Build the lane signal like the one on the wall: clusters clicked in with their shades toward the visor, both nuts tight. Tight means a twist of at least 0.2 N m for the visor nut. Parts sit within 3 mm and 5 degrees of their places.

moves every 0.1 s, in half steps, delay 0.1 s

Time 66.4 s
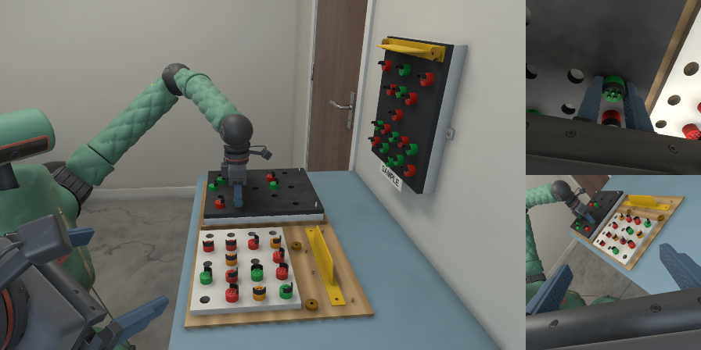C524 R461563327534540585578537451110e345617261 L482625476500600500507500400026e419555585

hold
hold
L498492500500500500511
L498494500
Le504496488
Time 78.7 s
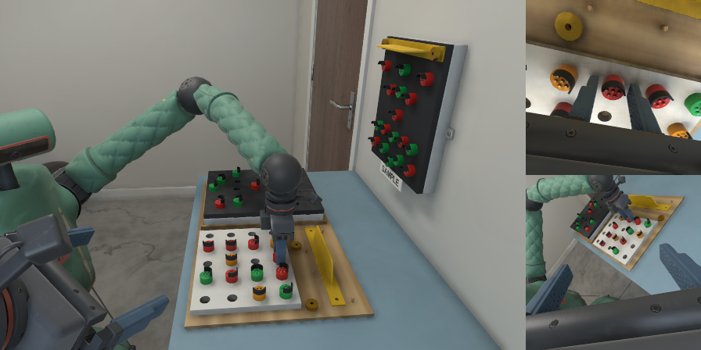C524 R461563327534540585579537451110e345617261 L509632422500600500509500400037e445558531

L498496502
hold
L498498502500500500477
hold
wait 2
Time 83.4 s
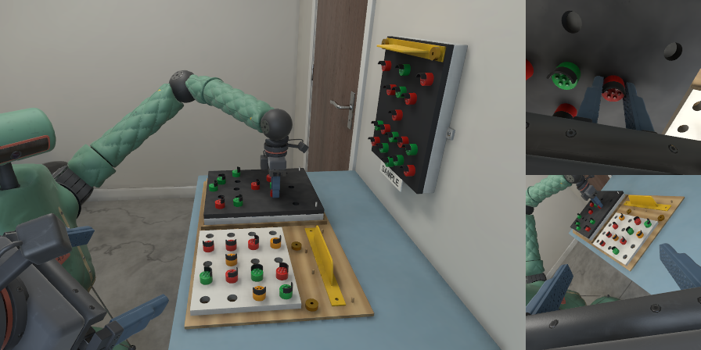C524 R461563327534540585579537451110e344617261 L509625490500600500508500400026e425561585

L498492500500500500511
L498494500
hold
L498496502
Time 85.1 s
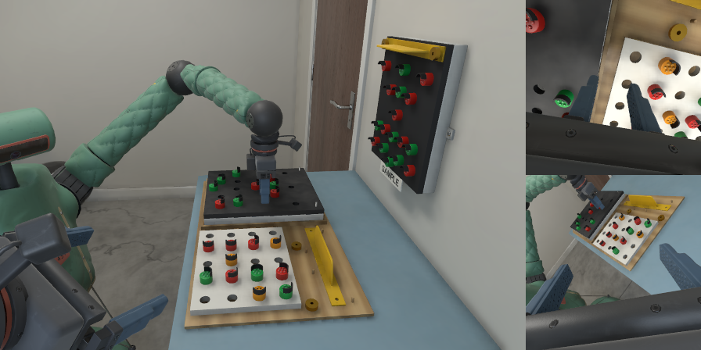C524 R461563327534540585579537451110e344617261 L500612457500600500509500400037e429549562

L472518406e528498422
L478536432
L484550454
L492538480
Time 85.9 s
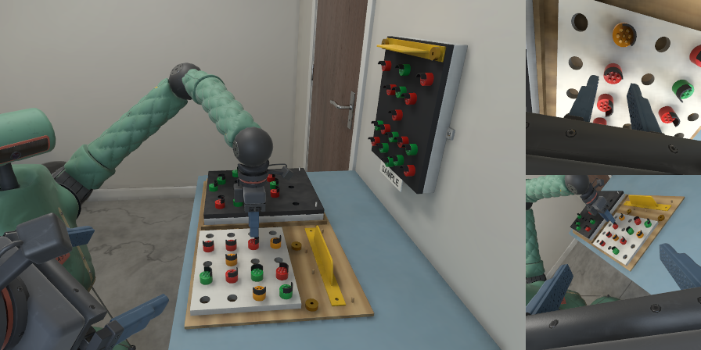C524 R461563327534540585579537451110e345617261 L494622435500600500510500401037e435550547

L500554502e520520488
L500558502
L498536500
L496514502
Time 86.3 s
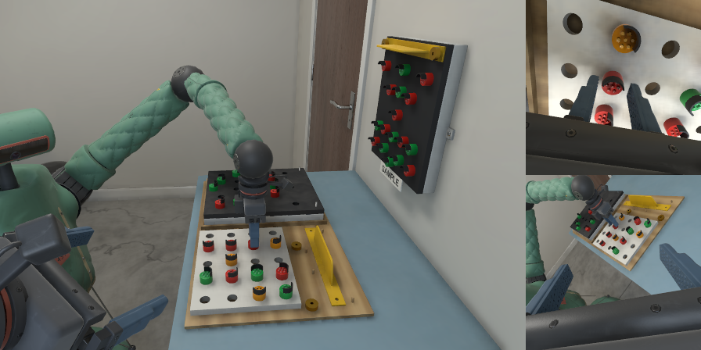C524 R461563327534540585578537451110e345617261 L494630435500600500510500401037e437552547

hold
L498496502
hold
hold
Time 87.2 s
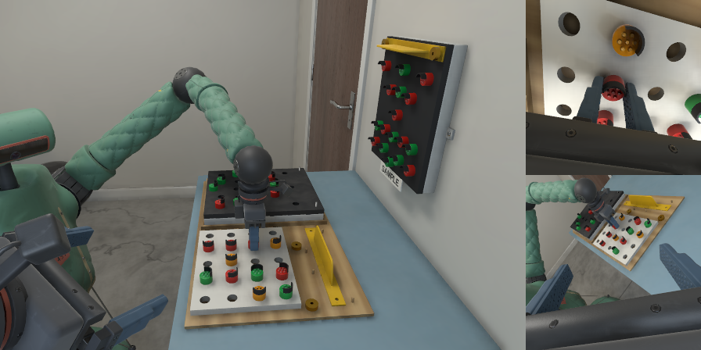C524 R461563327534540585579537451110e344617261 L494632435500600500510500401026e438553547

L498476502
L498436502
L496408512e480474498
L490406532e472470512
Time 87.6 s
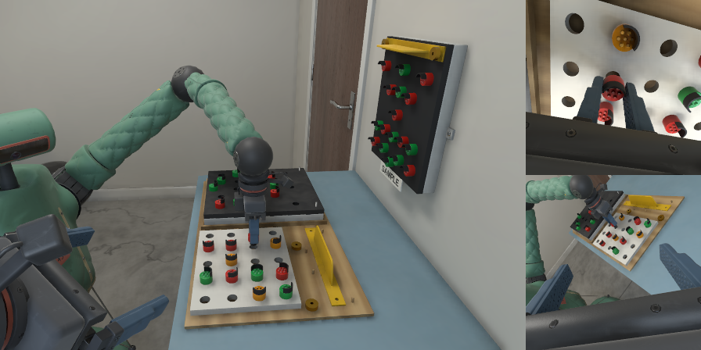C524 R461563327534540585579537451110e344617261 L494625435500600500510500401026e437552548

L484424560
L482452586
L480476602e468502574
L480488608e464504578
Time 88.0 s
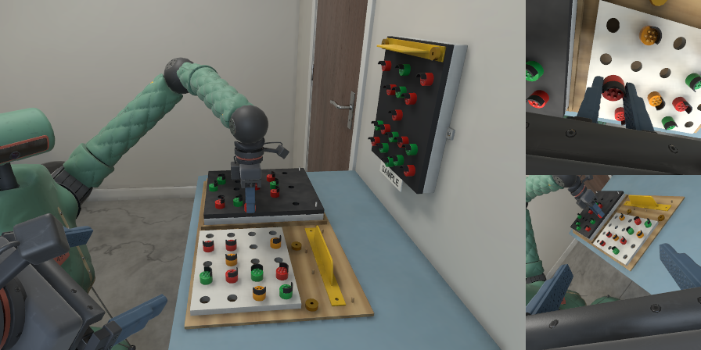C524 R461563327534540585579537451110e344617261 L491612449500600499510499401026e429547557

L476492606e464510580
L476498608e466516580
L478498606e464518576
L478498606e460522576
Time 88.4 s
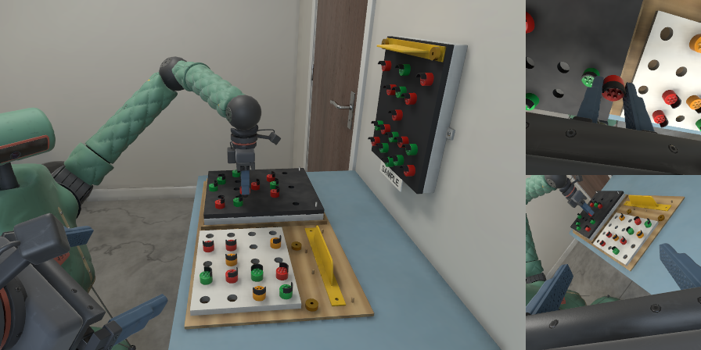C524 R461563327534540585579537451110e344617261 L487611471500600499510499401026e420548576

L478498606e458524576
L478498604e458526572
L478498606e456528570
L478498606e454530568
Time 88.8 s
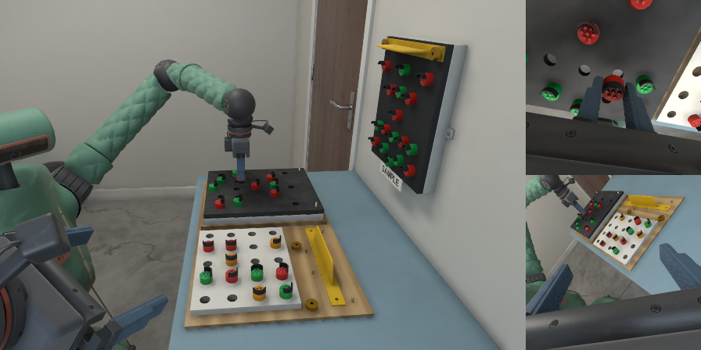C524 R461563327534540585579537451110e344617261 L483611493500600499510499401026e410553594

L478502602e454532564
L480508592e460532558
L486512568e474526540
L492504532
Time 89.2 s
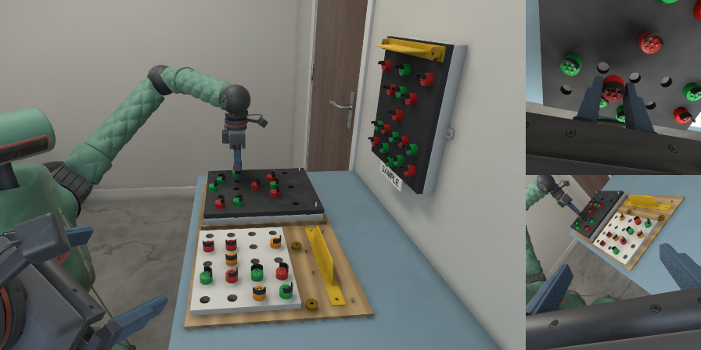C524 R461563327534540585579537451110e344617261 L479613513500600499510499401026e398560609

hold
hold
hold
L500528504
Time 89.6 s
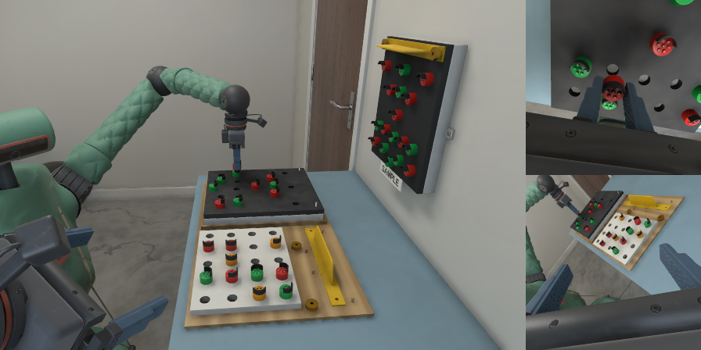C524 R461563327534540585578537451110e344617261 L479613515500600500510500401026e397561611

L500554502500502498500
L500556502
L498534500e512508496
L498526500500500500500e510504496
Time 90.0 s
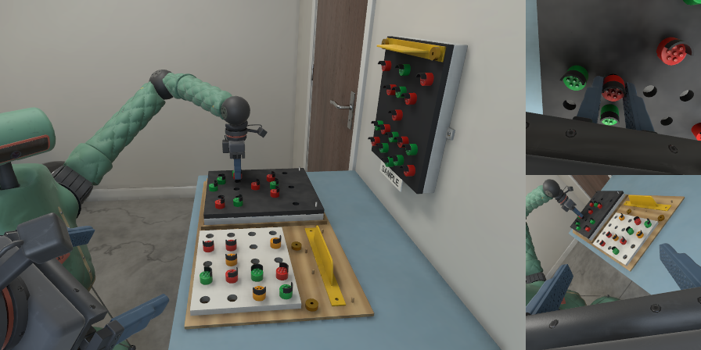C524 R461563328534540585579537451110e344617261 L479622515501600500509500400026e398564613

L498530500e514508496
L498528502
L498528500
L498530500
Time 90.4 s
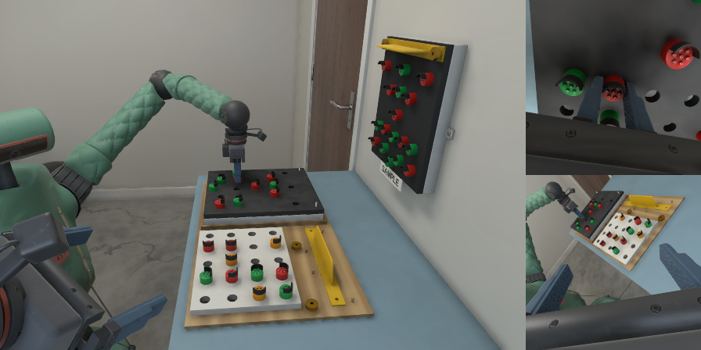C524 R461563327534540585579537451110e344617261 L479625515501600500509500400026e399565613

hold
hold
hold
L498516500
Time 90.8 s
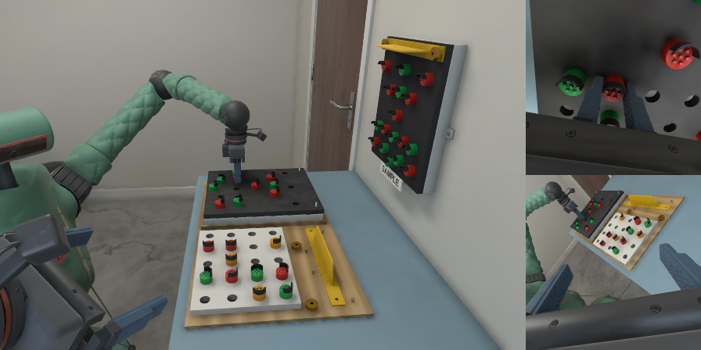C524 R461563327534540585579537451110e345617261 L479625515501600500509500400026e399565613

L498502500
L498496500
L498494500
L498492500
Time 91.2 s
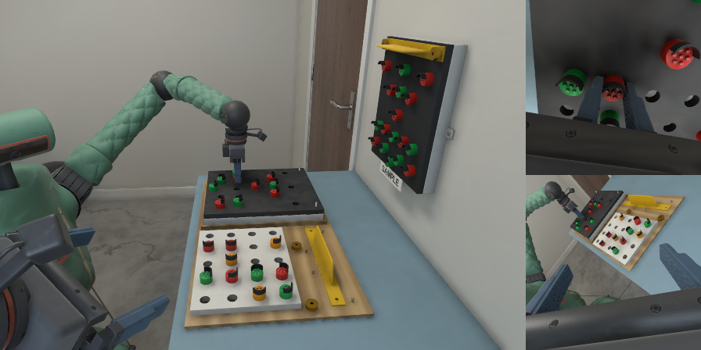C524 R461563328534540585578537451110e345618261 L479625515501600500510500400026e399566613

hold
hold
L498494500500500500511
hold
hold
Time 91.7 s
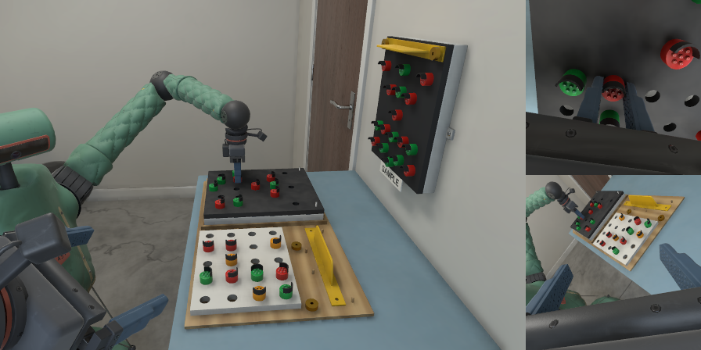C524 R461563327534540585579537451110e344617261 L479625515501600500509500400026e399566613

hold
L498496502
L498490502e504492492
L498456502e498482488
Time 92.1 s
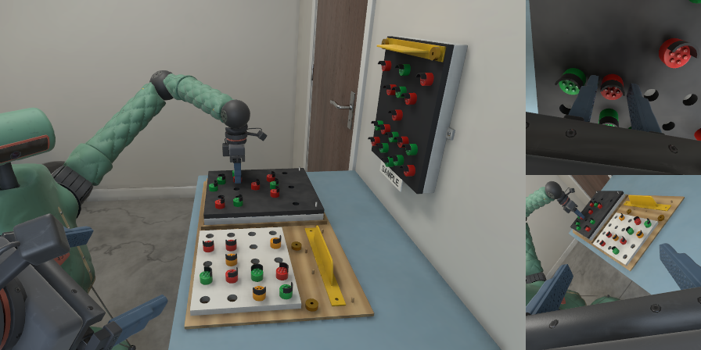C524 R461563327534540585578537451110e344617261 L479624515501600500509500400037e399565613

L496426494500502500500e498472482
L492434460500514500500e516470466
L486466424500526500500e540474452
L484490400500534500500e554478440
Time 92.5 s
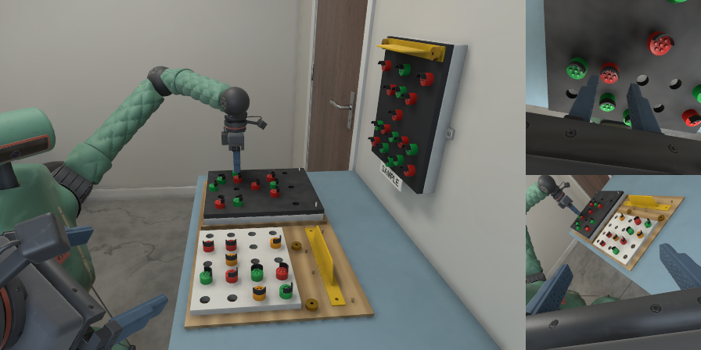C524 R461563327534540585579537451110e344617261 L478613512501600500506500400037e398560610

L482496394500536500500e558480436
L480498394500538500500e560482432
L480496392500538500500e560482430
L482498394498536500500e560486426
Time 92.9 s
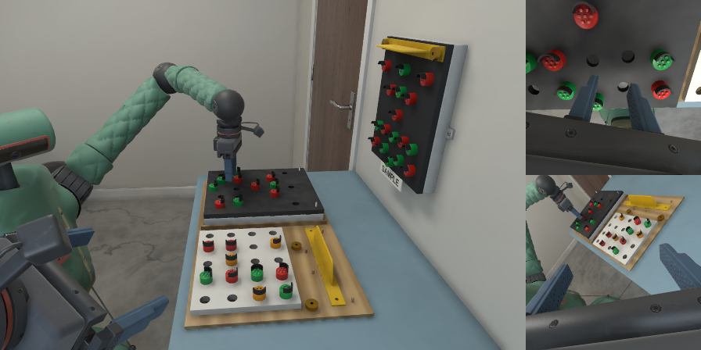C524 R461563327534540585579537451110e344617261 L475612490500600501480501402037e408555598

L482500394498536500500e558488424
L482498394498536500500e558490420
L482498394500536500500e558494418
L482498396500536500500e556496416
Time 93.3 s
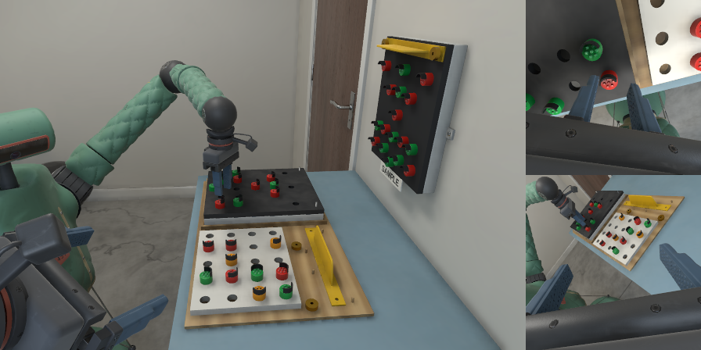C524 R461563327534540585579537451110e344617261 L471612467500600500455500411037e419552582

L480498394498536500500e554498412
L482504396498536500500e554502412
L482516402500536500500e554510414
L484538420500534498500e552522426
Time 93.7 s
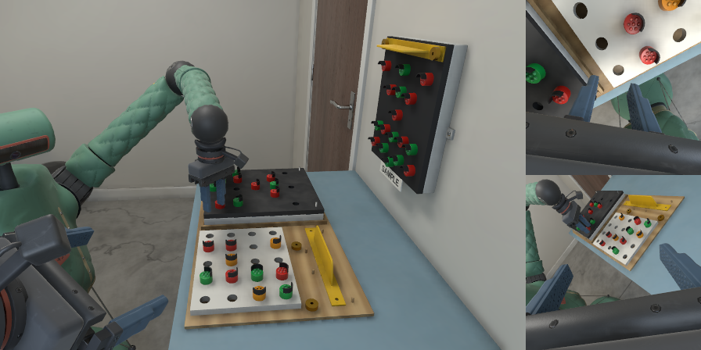C524 R461563327534540585579537451110e344617261 L468613445500600500434500425037e429551566

L490552448498528498500e544530452
L494538476498518500500
hold
L498498502
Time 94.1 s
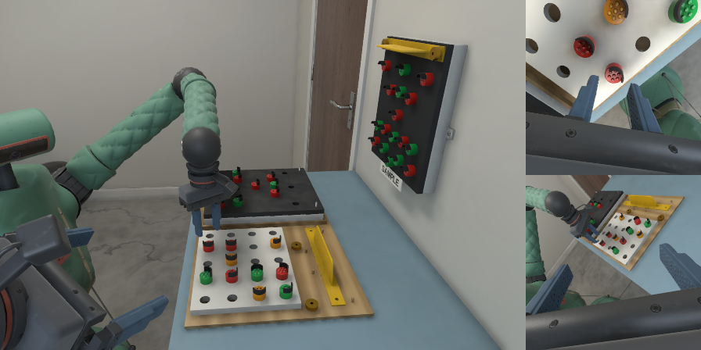C524 R461563327534540585579537451110e345617261 L466621433500600500420500440037e437555555

hold
L498504502
L498528502500502500500
L498552502e522524492
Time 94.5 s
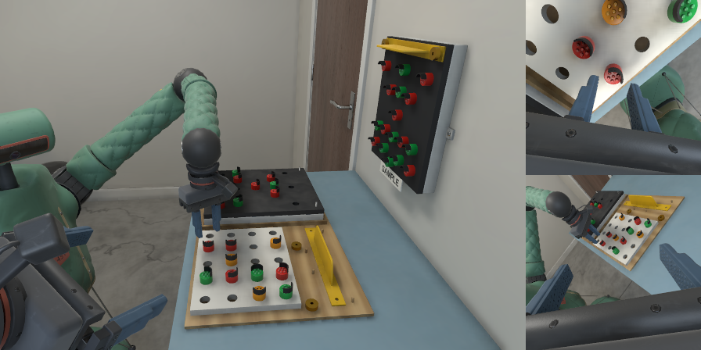C524 R461563327534540585579537451110e344617261 L466622433500600500420500440037e437555555

L498554502500502500500e520522490
L498538502
L498516502
hold
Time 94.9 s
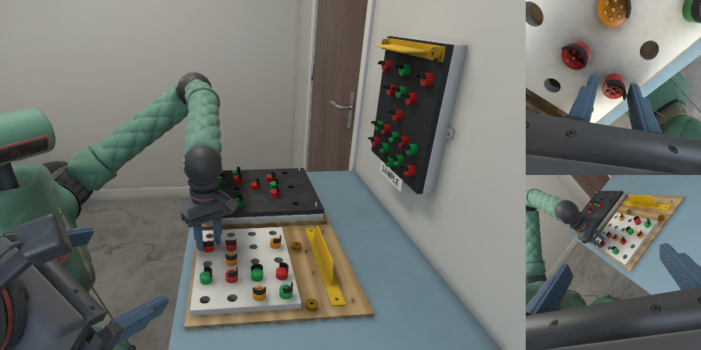C524 R461563327534540585578537451110e344617261 L466632433500600500419500441037e440558555

hold
hold
L498496502500500500477
hold
hold
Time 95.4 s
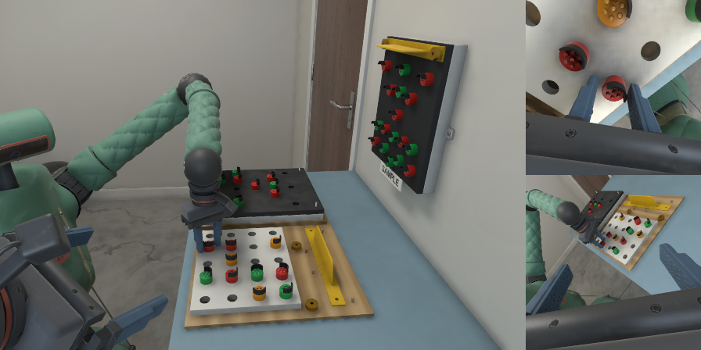C524 R461563327534540585579537451110e344617261 L466632433500600500419500441034e440559555

hold
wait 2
L498476500
L498436500e490482494
L502410512500492500500e476470502
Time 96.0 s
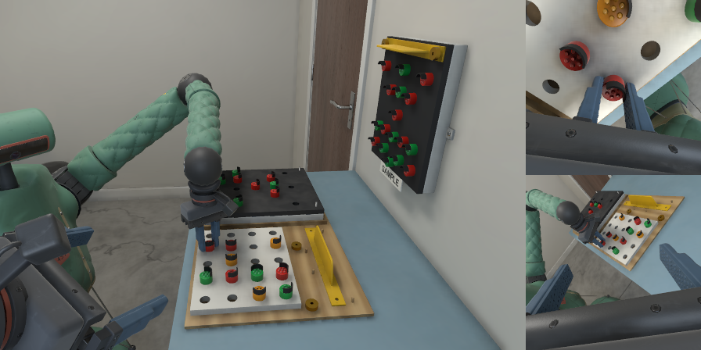C524 R461563327534540585579537451110e344617261 L466631433500600500419500441026e440559555

L510406530500476500500e468466514
L524428552500466500500e468476528
L538452574500462500500e470486544
L544474590500460500500e472498554
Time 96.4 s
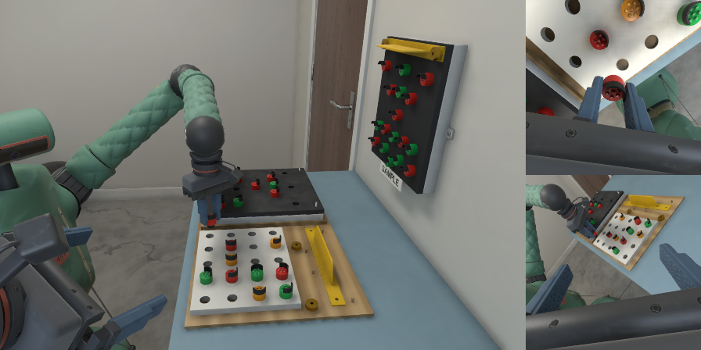C524 R461563327534540585579537451110e345617261 L469614438500600500428500431026e433552559

L548488598500458500500e474504556
L546494594500460498500e476506550
L546496594500460498500e478508548
L546498596500460500500e480510546
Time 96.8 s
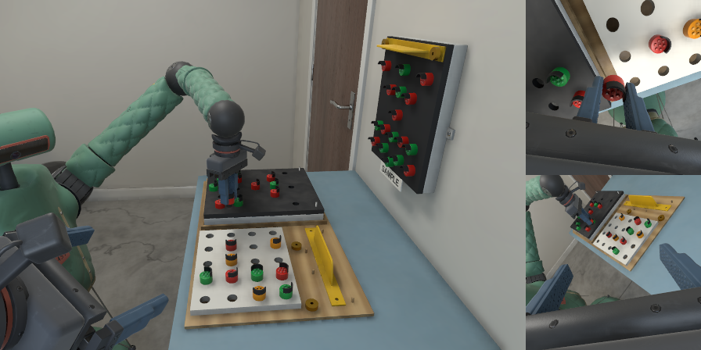C524 R461563328534540585579537451110e344617261 L479611457500600500451500413026e426551572

L546498596500460500500e480512542
L546496596500460500500e480512538
L546496594502460500500e482510534
L546496592502462500500e486510530
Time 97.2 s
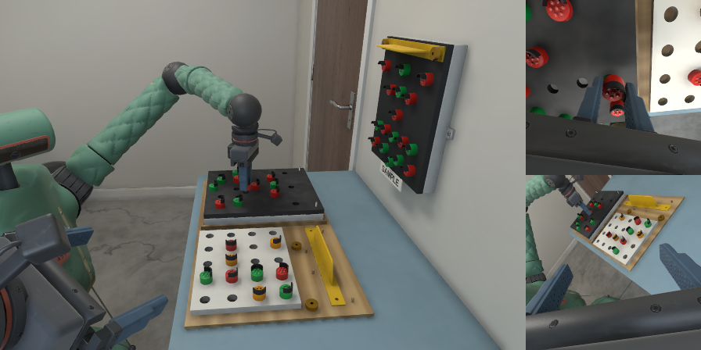C524 R461563327534540585579537451110e344617261 L489611477500600499478499402026e420554583

L546498594500462498500e486510530
L546498594500462498500e486512528
L546498594500460500500e488512524
L548498594500460500500e492512520
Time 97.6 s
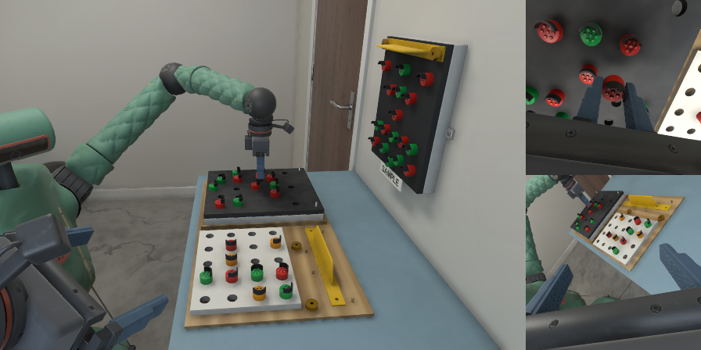C524 R461563327534540585579537451110e344617261 L499611496500600500506500400026e415555591

L546496594500460500500e494512518
L544496594502460500500e496510514
L546498594502460498500e498512512
L544502590500462498500e502512510
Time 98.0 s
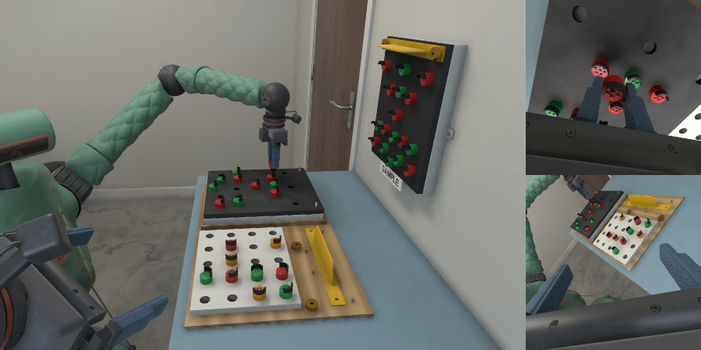C524 R461563327534540585579537451110e344617261 L509611515500600500535500406026e412558597

L540510582500464500500e504514508
L528510560500474500500e508512504
L514506530e508506498
Le508502494
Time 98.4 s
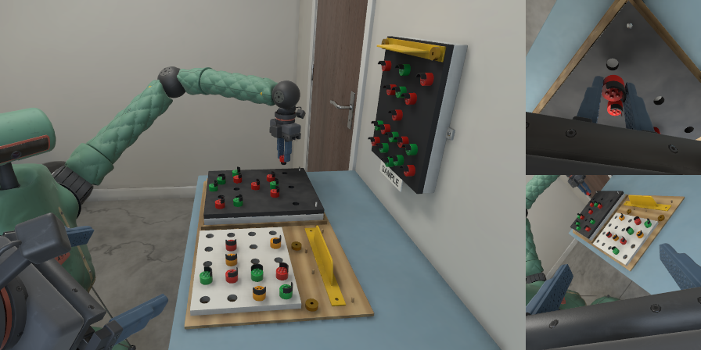C524 R461563327534540585578537451110e344617261 L518613532500600499557500418026e411560600

hold
hold
hold
hold
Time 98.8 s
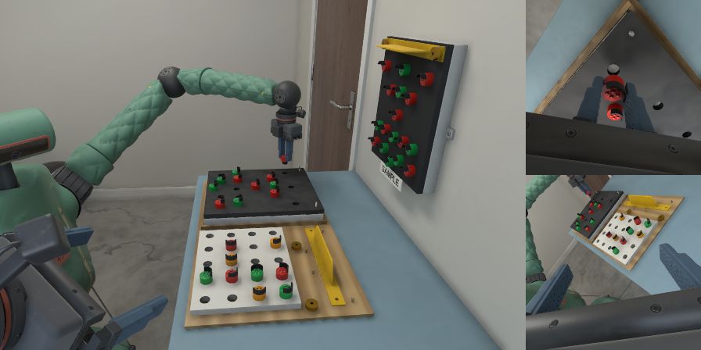C524 R461563327534540585579537451110e344617261 L518613533500600500558500418026e411560600

L498500502
hold
hold
hold
L498526500500498500500
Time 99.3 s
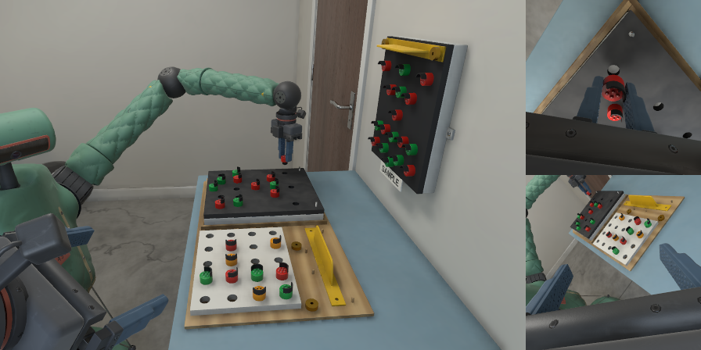C524 R461563327534540585579537451110e344617261 L518613533500600500558500418026e411560600

L500554502
L500554502
L498534502
L496526500e510508498
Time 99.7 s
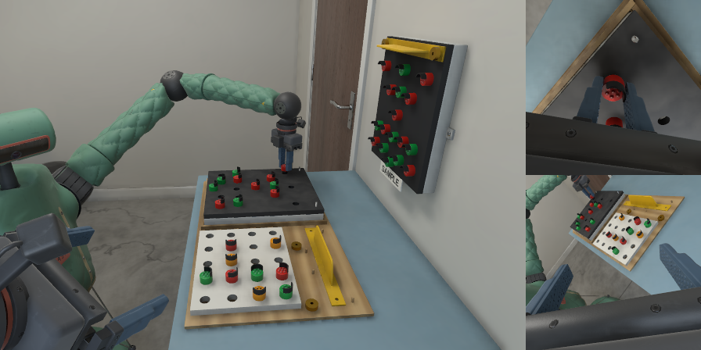C524 R461563328534540585578537451110e344617261 L519622533500600500559500419026e412563601

L498532502e512508496
L500526502
L498530502
hold
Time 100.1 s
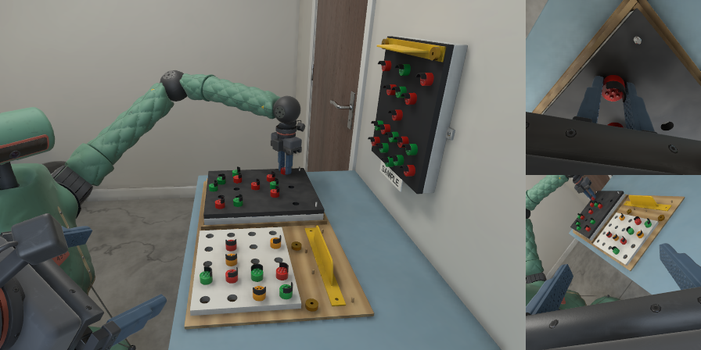C524 R460563327534540585579537451110e344617261 L519625533500600500558500419026e413564601

hold
hold
hold
L498516502
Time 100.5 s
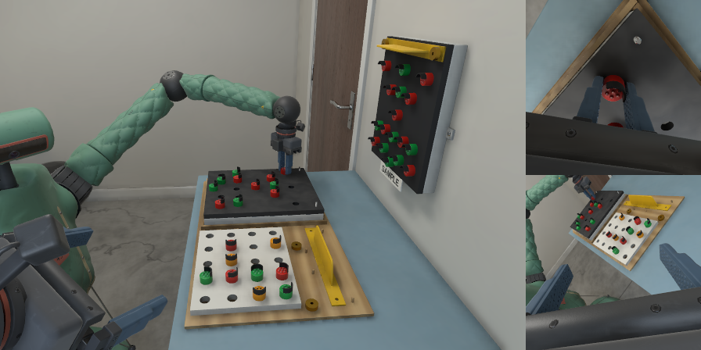C524 R461563327534540585579537451110e344617261 L519625533500600500559500419026e413564601

L498502502
L498496502
L498492502
hold
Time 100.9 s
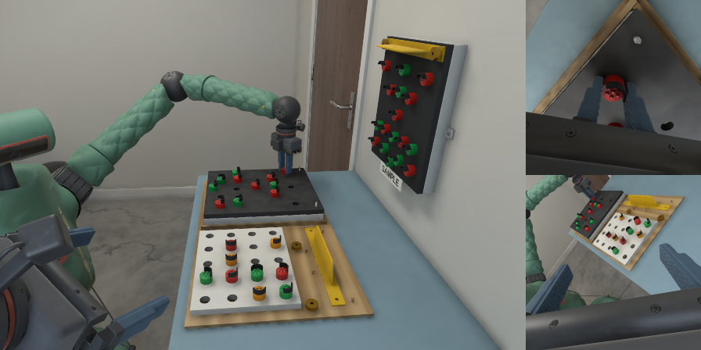C524 R461563327534540585578537451110e345617261 L519625533500600500558500419026e412564602

hold
hold
hold
L498494502500500498511
hold
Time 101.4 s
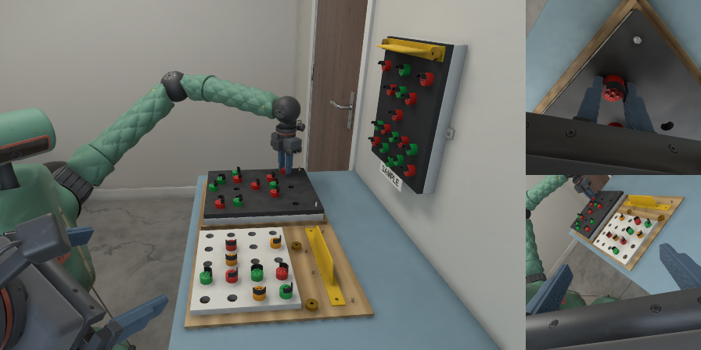C524 R461563327534540585578537451110e344617261 L519625533500600500558500419026e412564602

hold
hold
hold
L498492500
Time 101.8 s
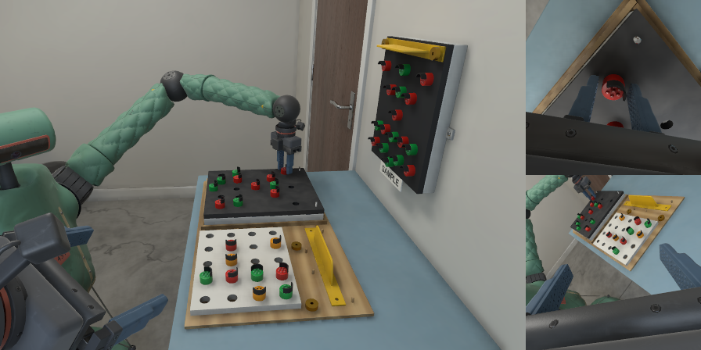C524 R461563327534540585579537451110e344617261 L519624533501600500558500419037e412564602

L498456500e504486484
L496424494500502500500e502474476
L482434462500516500500e508478474
L468468426500530500500e516486472
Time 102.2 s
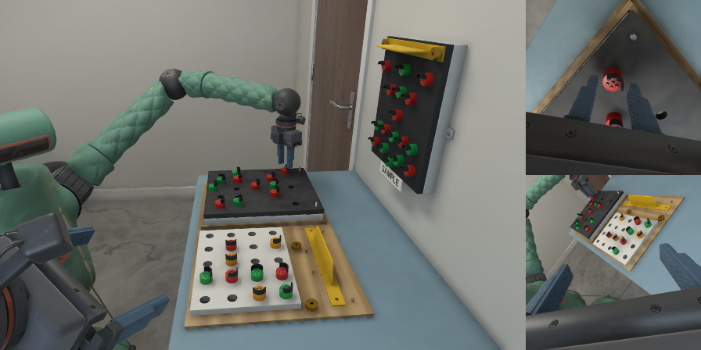C524 R461563327534540585579537451110e344617261 L519616532501600500558500419037e411561600

L462490408500538500500e524490468
L460496400500540500500e526490466
L458496398500540500500e530492464
L458498402500540500500e532494462
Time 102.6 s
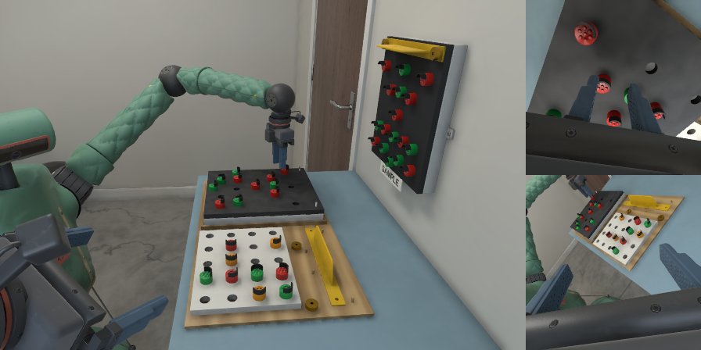C524 R461563327534540585578537451110e344617261 L512612514501600500536500407037e413557595

L458498400498540500500e532494458
L458498398498540502500e534494454
L458498400500540500500e536494450
L458498400500540500500e538494448
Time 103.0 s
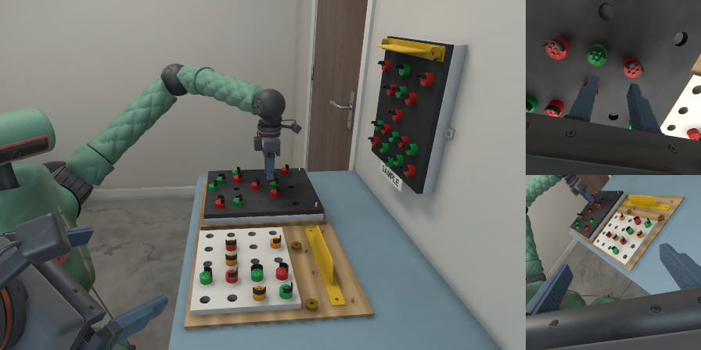C524 R461563327534540585579537451110e344617261 L503612493500600500509500400037e418555588

L458496400498540500500e538496446
L460496400498540500500e540498442
L460498402500538500500e540500440
L458500400500540500500e542500434
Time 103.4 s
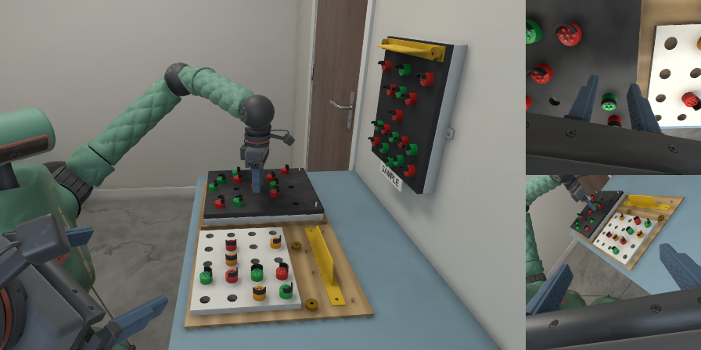C524 R461563327534540585579537451110e344617261 L495612472501600500480500402037e424553578

L460498404500538500500e538500434
L458498400498540500500e540500428
L458504400498540500500e542504426
L460514404500540500500e542510428
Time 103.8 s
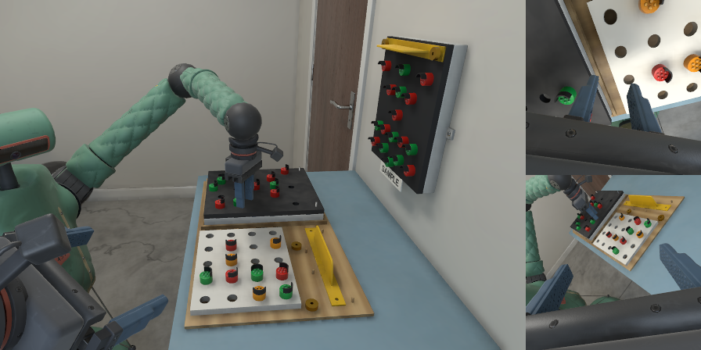C524 R461563327534540585579537451110e344617261 L487612451501600500453500412037e431552565

L468536426500536500500e542524440
L478552450500532500500e540532460
L488540478498520500500e530528478
L494514494498508500500e516514488
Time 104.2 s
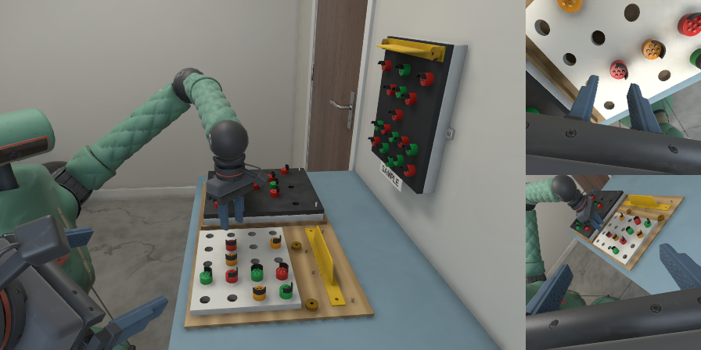C524 R461563327534540585579537451110e345617261 L480619435501600501431501427037e438555554

L498498502e506506492
hold
L498502502
L500528502500498500500
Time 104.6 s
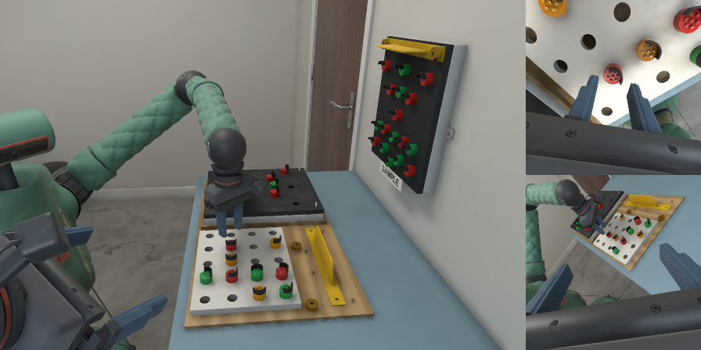C524 R461563327534540585579537451110e344617261 L480622434501600500429500430037e439557554

L500552502
L500554502500498500500e520522490
L498536502
L496514502
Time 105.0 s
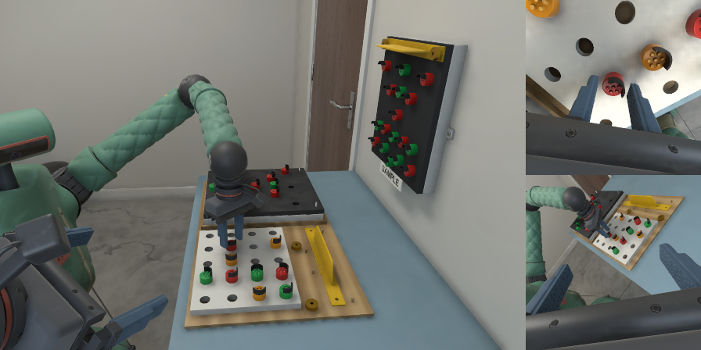C524 R461563327534540585578537451110e345617261 L480630434500600500430500429037e441560554

hold
hold
hold
L498498502500500500477
hold
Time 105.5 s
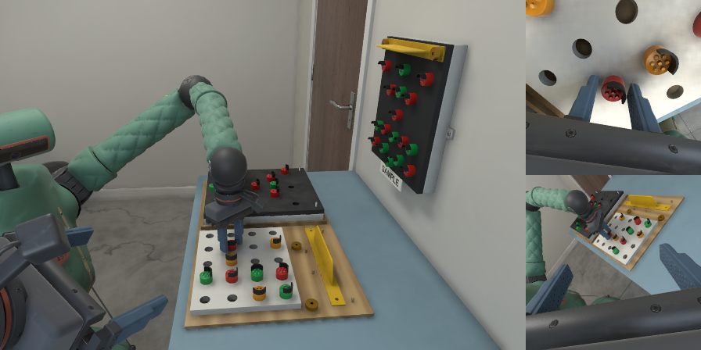C524 R461563327534540585579537451110e344617261 L480633434500600500430500429037e441560554

hold
hold
L498476500
L498436502e492482490
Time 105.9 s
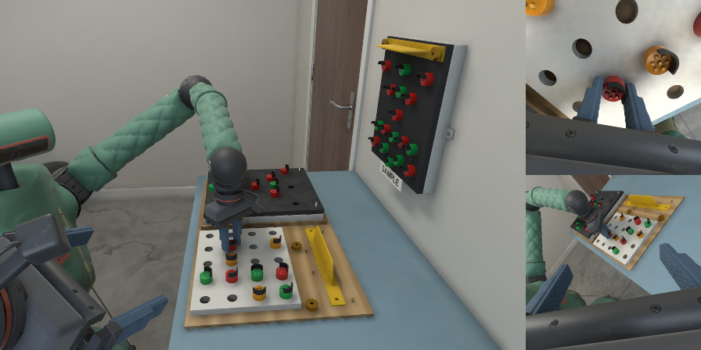C524 R461563327534540585579537451110e344617261 L480633434500600500430500429026e441560554

L498410510500492500500e480468496
L496410526500476500500e470464506
L498430548500464500500e466470524
L500452568500460500500e464478540
